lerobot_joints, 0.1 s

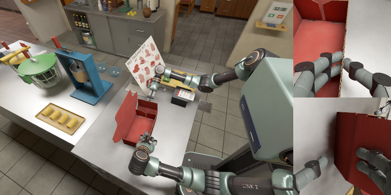R joints 21 22 79 76 -91 -87, 556 -205 70, 15 81 -57, -7 58 81, 45, tips 0 -31 145, 12 30 147, -12 30 147. L joints 20 -6 87 45 -103 11, 512 22 58, -3 -76 -65, -100 5 -1, 0, tips 0 8 145, 12 -5 146, -12 -6 146. Torso joints 737. Base. Camera 451 344 796, 14 -63 -76, -98 -20 -1
{"right_j1.pos": 21.3, "right_j2.pos": 22.4, "right_j3.pos": 79.2, "right_j4.pos": 75.9, "right_j5.pos": -91.2, "right_j6.pos": -87.2, "right_grip.pos": 35, "right_thumb_x.pos": 0.0, "right_thumb_y.pos": -31.4, "right_thumb_z.pos": 145.1, "right_index_x.pos": 11.5, "right_index_y.pos": 30.1, "right_index_z.pos": 146.6, "right_middle_x.pos": -11.5, "right_middle_y.pos": 30.3, "right_middle_z.pos": 146.6, "left_j1.pos": 20.0, "left_j2.pos": -6.1, "left_j3.pos": 87.3, "left_j4.pos": 44.9, "left_j5.pos": -102.8, "left_j6.pos": 11.3, "left_grip.pos": 0, "left_thumb_x.pos": 0.0, "left_thumb_y.pos": 7.5, "left_thumb_z.pos": 144.7, "left_index_x.pos": 11.5, "left_index_y.pos": -5.0, "left_index_z.pos": 146.1, "left_middle_x.pos": -11.5, "left_middle_y.pos": -6.1, "left_middle_z.pos": 145.8, "t1.pos": 737.0, "forward.pos": 0.0, "left.pos": 0.0, "turn_left.pos": 0.0}

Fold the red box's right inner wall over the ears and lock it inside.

{"right_j1.pos": 21.1, "right_j2.pos": 17.7, "right_j3.pos": 82.2, "right_j4.pos": 72.0, "right_j5.pos": -90.9, "right_j6.pos": -83.9, "right_grip.pos": 35, "right_thumb_x.pos": 0.0, "right_thumb_y.pos": -31.2, "right_thumb_z.pos": 145.1, "right_index_x.pos": 11.5, "right_index_y.pos": 29.9, "right_index_z.pos": 146.6, "right_middle_x.pos": -11.5, "right_middle_y.pos": 31.3, "right_middle_z.pos": 146.1, "left_j1.pos": 19.9, "left_j2.pos": -6.1, "left_j3.pos": 87.3, "left_j4.pos": 44.9, "left_j5.pos": -102.8, "left_j6.pos": 11.3, "left_grip.pos": 0, "left_thumb_x.pos": 0.0, "left_thumb_y.pos": -14.0, "left_thumb_z.pos": 132.4, "left_index_x.pos": 11.5, "left_index_y.pos": 13.4, "left_index_z.pos": 136.4, "left_middle_x.pos": -11.5, "left_middle_y.pos": 9.0, "left_middle_z.pos": 138.3, "t1.pos": 737.1, "forward.pos": 0.0, "left.pos": 0.1, "turn_left.pos": 0.0}
